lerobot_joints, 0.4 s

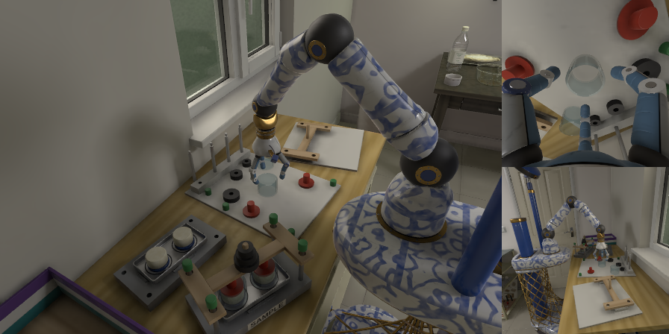R joints -5 39 -23 105 23 41 -44, 504 -104 86, -1 1 -100, 98 22 -1, 84, tips 0 -50 147, 44 25 147, -43 25 147. Torso joints 593. Base. Camera 103 690 744, 41 -71 -58, -88 -47 -5
{"j1.pos": -4.8, "j2.pos": 39.2, "j3.pos": -23.4, "j4.pos": 105.3, "j5.pos": 23.0, "j6.pos": 40.8, "j7.pos": -44.2, "grip.pos": 59, "thumb_x.pos": 0.0, "thumb_y.pos": -50.1, "thumb_z.pos": 146.9, "index_x.pos": 43.6, "index_y.pos": 25.2, "index_z.pos": 146.5, "middle_x.pos": -43.2, "middle_y.pos": 24.7, "middle_z.pos": 147.0, "t1.pos": 593.1, "forward.pos": 0.0, "left.pos": 0.0, "turn_left.pos": 0.0}

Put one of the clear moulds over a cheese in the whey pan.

{"j1.pos": -4.8, "j2.pos": 39.6, "j3.pos": -23.4, "j4.pos": 105.2, "j5.pos": 23.1, "j6.pos": 40.5, "j7.pos": -44.1, "grip.pos": 57, "thumb_x.pos": 0.0, "thumb_y.pos": -47.1, "thumb_z.pos": 146.9, "index_x.pos": 41.6, "index_y.pos": 24.2, "index_z.pos": 146.5, "middle_x.pos": -41.2, "middle_y.pos": 23.7, "middle_z.pos": 147.0, "t1.pos": 593.1, "forward.pos": 0.0, "left.pos": -0.1, "turn_left.pos": 0.0}
